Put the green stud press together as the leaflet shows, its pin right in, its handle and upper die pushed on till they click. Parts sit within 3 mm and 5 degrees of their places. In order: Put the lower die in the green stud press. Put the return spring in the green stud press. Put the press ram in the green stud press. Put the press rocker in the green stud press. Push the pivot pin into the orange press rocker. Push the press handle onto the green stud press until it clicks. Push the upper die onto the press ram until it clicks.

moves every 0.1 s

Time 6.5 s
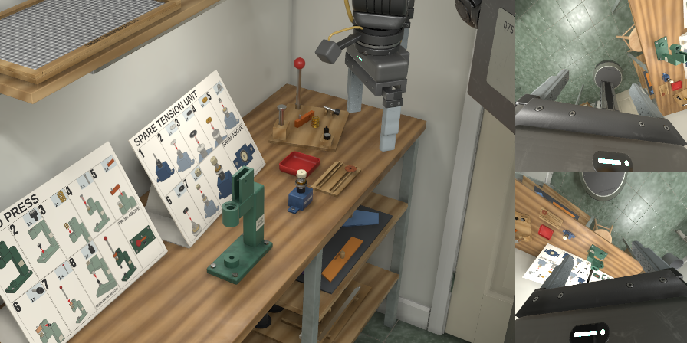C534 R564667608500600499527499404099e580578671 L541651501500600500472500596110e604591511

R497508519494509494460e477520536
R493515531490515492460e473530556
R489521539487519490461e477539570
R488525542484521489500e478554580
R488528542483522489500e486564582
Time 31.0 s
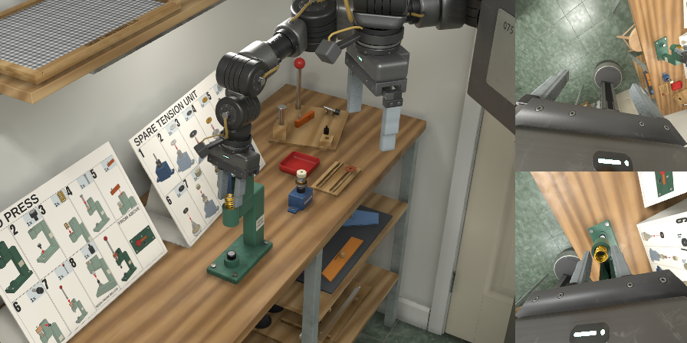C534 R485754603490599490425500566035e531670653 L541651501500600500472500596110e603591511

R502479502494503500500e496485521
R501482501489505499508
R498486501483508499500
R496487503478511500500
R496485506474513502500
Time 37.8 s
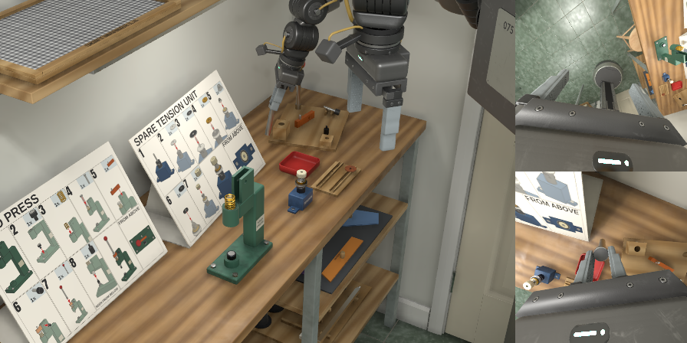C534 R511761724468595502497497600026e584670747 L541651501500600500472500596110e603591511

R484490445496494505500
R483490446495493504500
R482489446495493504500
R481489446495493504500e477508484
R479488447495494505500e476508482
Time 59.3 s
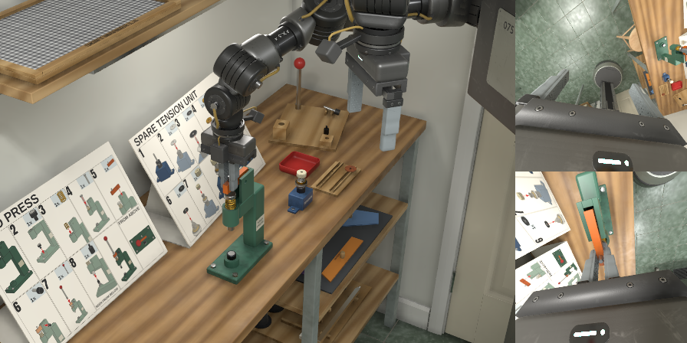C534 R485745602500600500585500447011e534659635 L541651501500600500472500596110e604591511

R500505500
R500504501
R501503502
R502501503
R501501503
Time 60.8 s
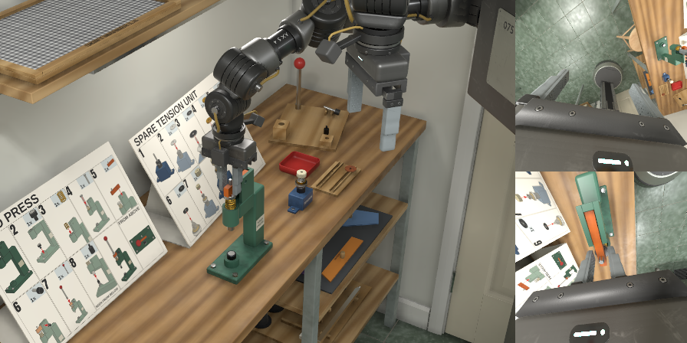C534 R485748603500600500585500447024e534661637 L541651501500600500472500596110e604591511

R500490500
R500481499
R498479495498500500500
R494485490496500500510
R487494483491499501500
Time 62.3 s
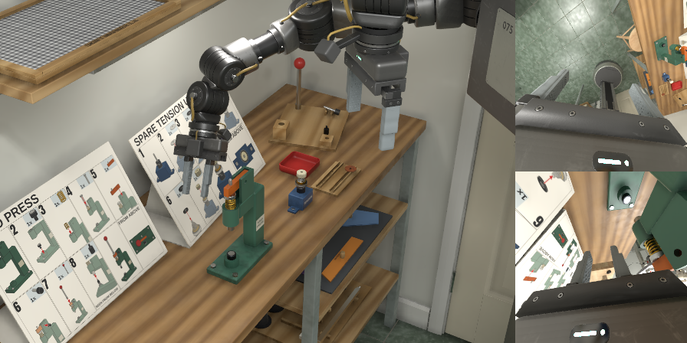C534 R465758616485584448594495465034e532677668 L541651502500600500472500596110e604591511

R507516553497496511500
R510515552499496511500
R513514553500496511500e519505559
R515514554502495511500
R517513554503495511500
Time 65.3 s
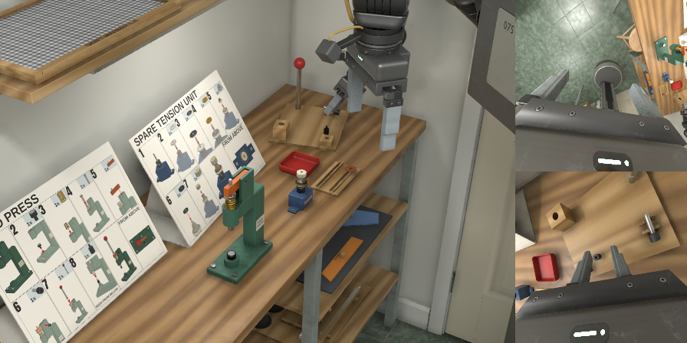C534 R556786764447585505544522587034e601664754 L541651501500600500472500596110e604591511

R530505540515488497500
R527506537513489497500
R522507533511491497500
R515508525508493497500
R508508517506495498500
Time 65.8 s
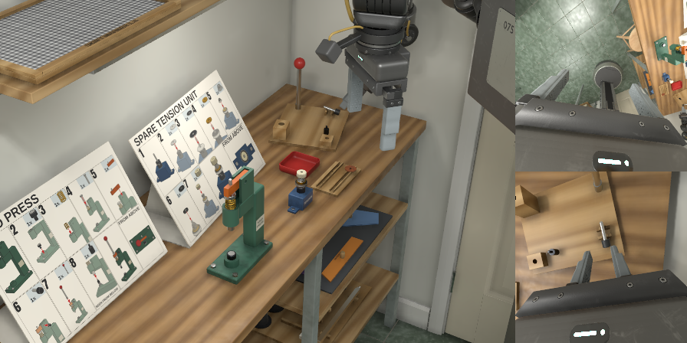C534 R567789781450586513528502596034e599669753 L541651501500600500472500596110e604591511

R503506508
hold
hold
hold
hold
R497505502500500499500
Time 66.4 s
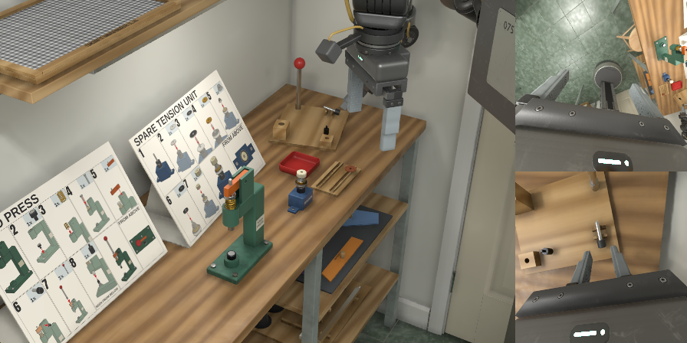C534 R568790782451586514527500596034e598672753 L541651501500600500472500596110e604591511

R494511503500501499500
R492514502500501499500
R493514502e498514497
R494513502
R496511502
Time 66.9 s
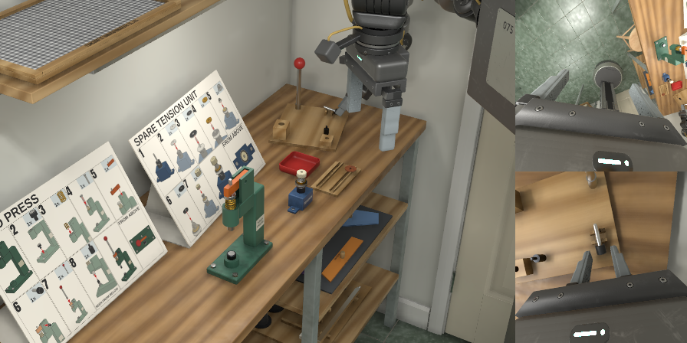C534 R565797784452587514528500596034e596679751 L541651501500600500472500596110e604591511

R497505501500500500500
hold
hold
R499500499500500500466
hold
R500500500
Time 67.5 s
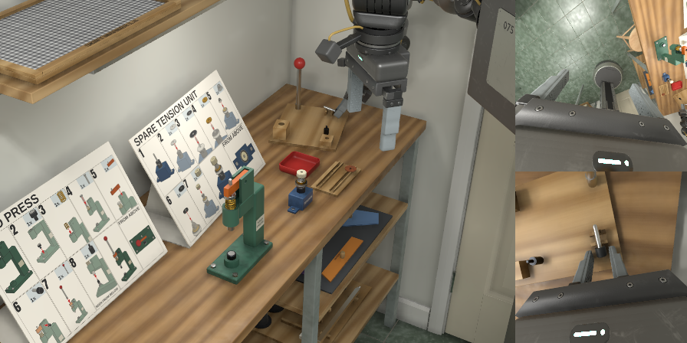C534 R564798784452587514528500596022e596680750 L541651501500600500472500596110e604591511

hold
hold
hold
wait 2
R500492498
R499484494499500500500
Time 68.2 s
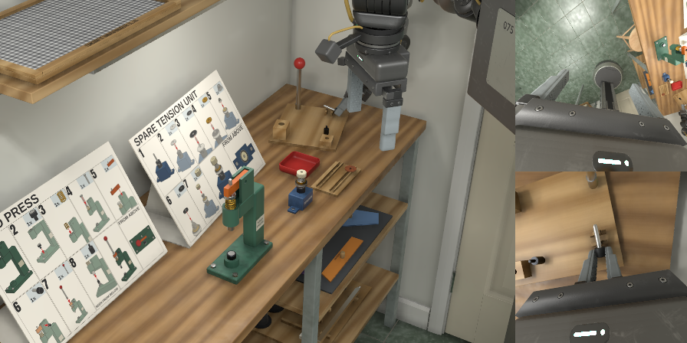C534 R563796784452587514528500596017e596679751 L541651501500600500472500596110e604591511

R496481483497500500500
R492483470494501500500
R489484457491501500500
R487485449489501501500
R485485444487500502500
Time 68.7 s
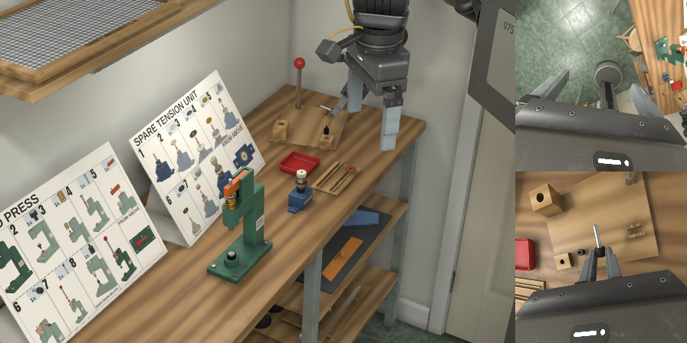C534 R558788764451587503530513594017e599666754 L541651501500600500472500596110e604591511

R485484443486500502500
R485484443486501502500
R485484443485501503500
R484484442485500503500
R484484442484500504500
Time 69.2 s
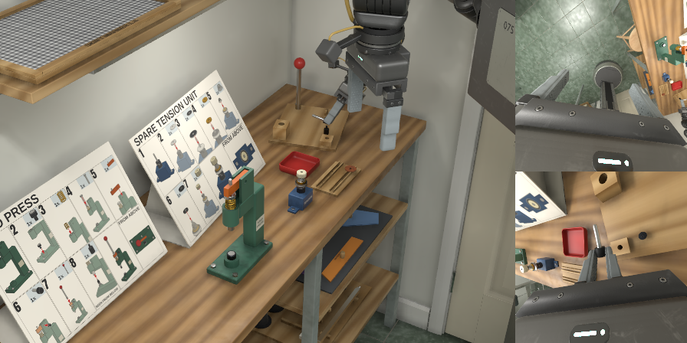C534 R550780734447583482529538588017e601661754 L541651501500600500472500596110e604591511

R484484443484501504500
R484484443483501505500
R485483444483501505500
R484482443483501506500
R484482444483501505500
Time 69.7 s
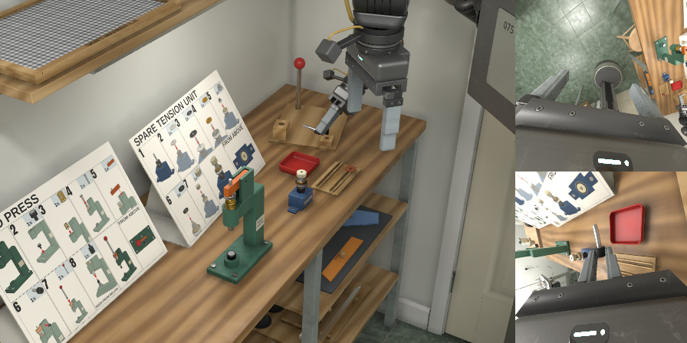C534 R541771705439569460526565571017e599665753 L541651501500600500472500596110e604591511

R484483443483501505500
R483484444485501504500
R483485444487502503500
R484486444489502502500
R484486445490501502500
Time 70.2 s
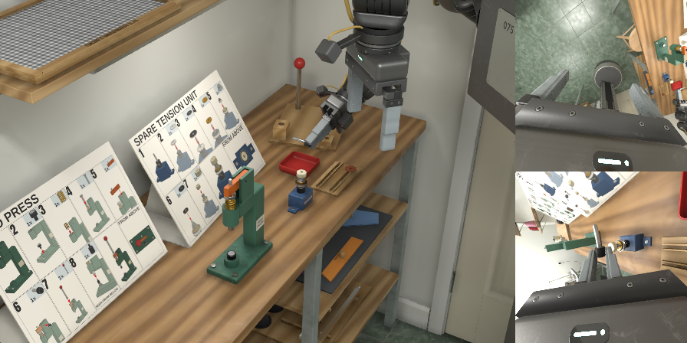C534 R533763675434554447524581553017e591675750 L541651501500600500472500596110e604591511

R484487445491501502500e477524485
R484487445492501501500
R483488444493500501500
R484488445495500500500
R484489446496501500500
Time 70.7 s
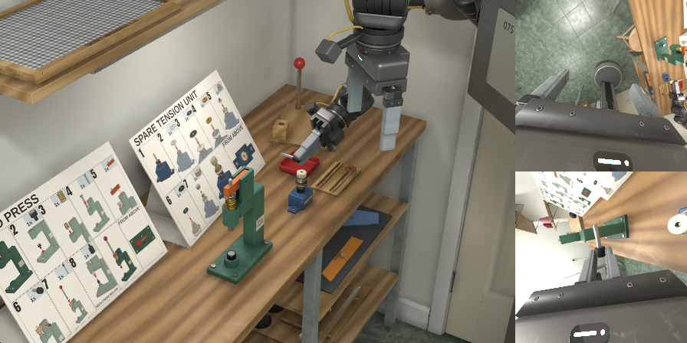C534 R524756647433546441523588542017e579688741 L541651501500600500472500596110e604591511

R483488446496501500500
R482489445497500500500e469520468
R482489447498500500500e468516465
R481489447498500500500
R480489449
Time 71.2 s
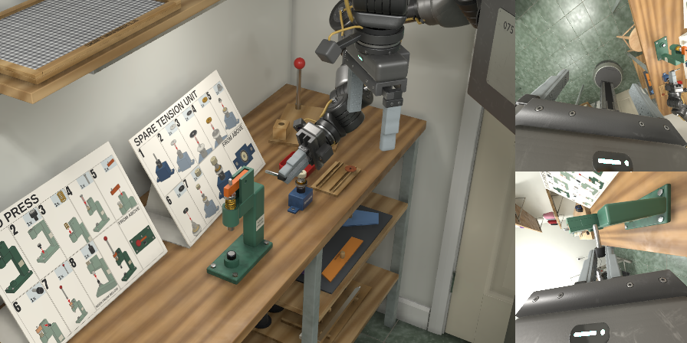C534 R514751618433542439523590537017e563698724 L541651501500600500472500596110e604591511

R481489453
R482490460
R484493471
R487494481500501501500
R493497492
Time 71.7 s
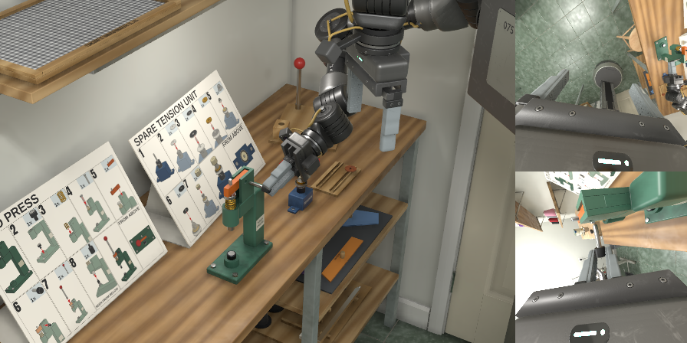C534 R505747602432542440523590537017e553701709 L541651501500600500472500596110e604591511

R497499498
hold
hold
hold
R499500501
R497499502
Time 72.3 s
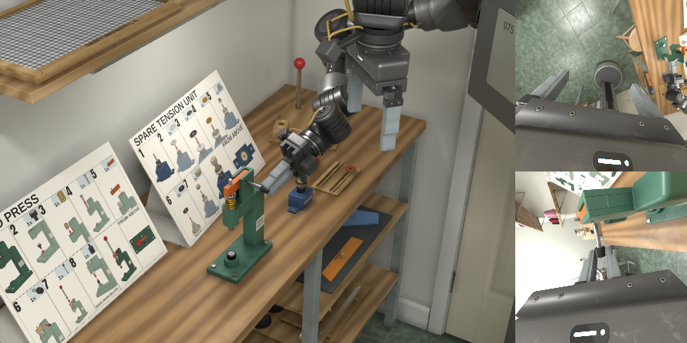C534 R504747602432542440523590537017e552701708 L541651501500600500472500596110e604591511

R495499503
R495499503e497493501
R496500503e497493501
R495500503501500500500e498495501
R495500504
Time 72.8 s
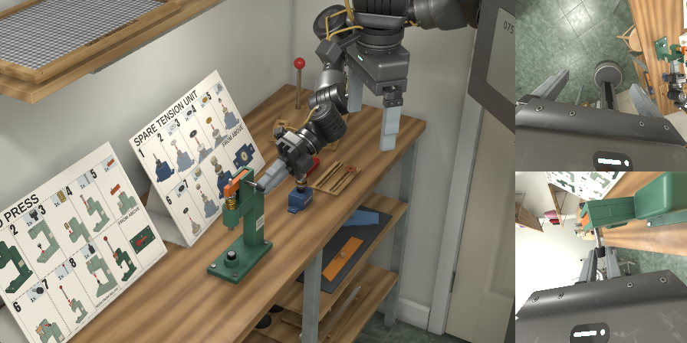C534 R502747604432542440523590537017e551698709 L541651501500600500472500596110e604591511

R496500503
R496500503
R496500503
R495500503
R495500503
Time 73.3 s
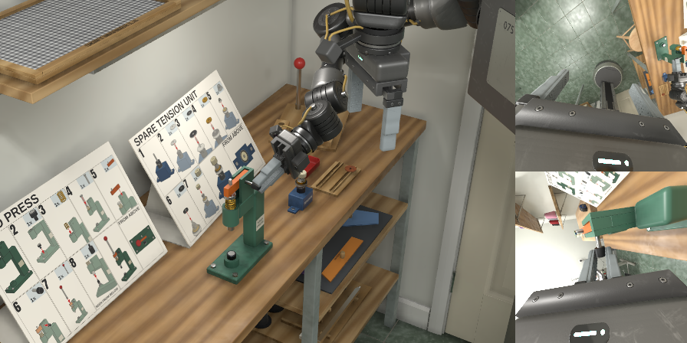C534 R499747605432542440523590538017e551697709 L541651501500600500472500596110e604591511

R495500503
R495500503
R495500504
R496499503
R496500503
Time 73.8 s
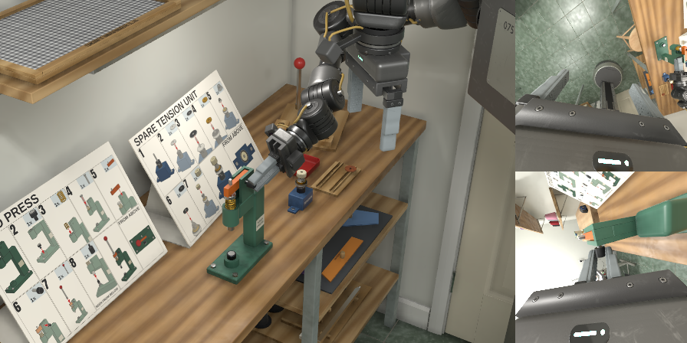C534 R497747607432542440523590538017e551696710 L541651501500600500472500596110e604591511

R495500504
R495500504
R496500503
R497500502
hold
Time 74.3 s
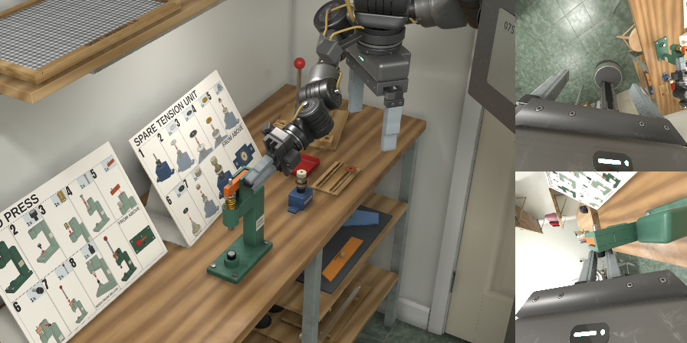C534 R496747608433543440523590538017e551696711 L541651501500600500472500596110e604591511

hold
hold
R499500501
R500500500500501500513
hold
hold
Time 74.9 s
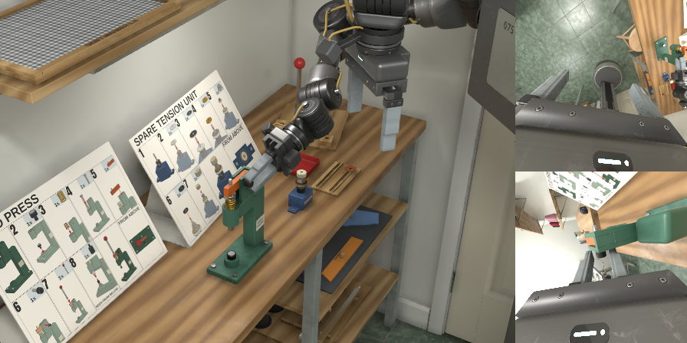C534 R495747608432543440523590538030e551696711 L541651501500600500472500596110e604591511

hold
R503498501
R508495506
R513492512
R515494520
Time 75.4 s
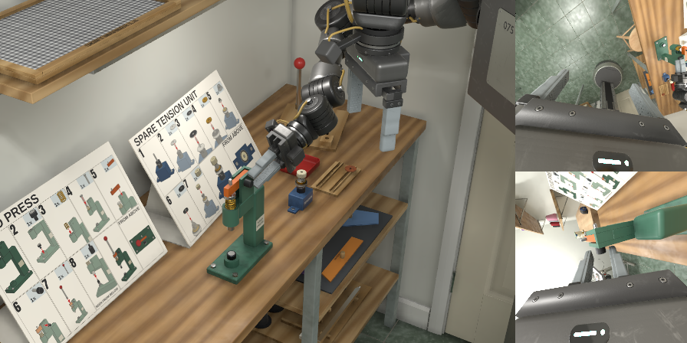C534 R498745610432543440523590538030e553695714 L541651501500600500472500596110e604591511

R514498529502501500500
R512504540503502499500
R511508547504503499500
R510511553505504499500e524486531
R510513555505504499500e525484530
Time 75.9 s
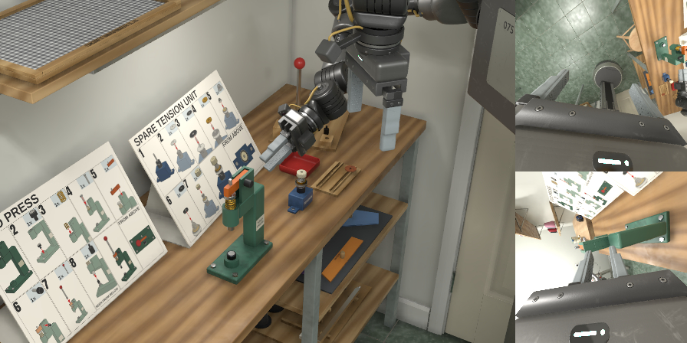C534 R505747631430547446526587542030e563690728 L541651501500600500472500596110e604591511

R509513557505504499500
R509514557505503499500
R509514557505503499500
R509514557505503499500
R509513556505503499500
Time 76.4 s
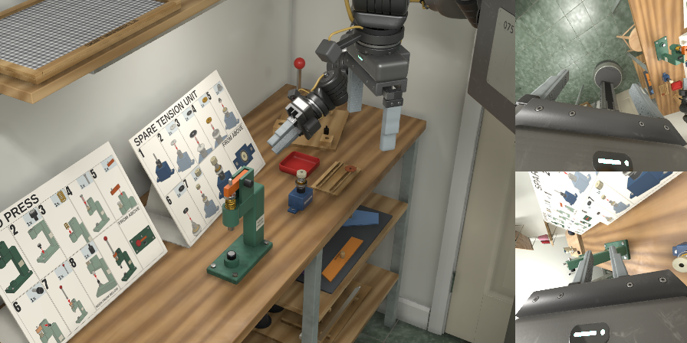C534 R510755661428553454530582548030e578681742 L541651501500600500472500596110e604591511

R509514556504503499500
R509514557504503500500
R510513556504503500500
R510513557504503499500
R509514557504503499500
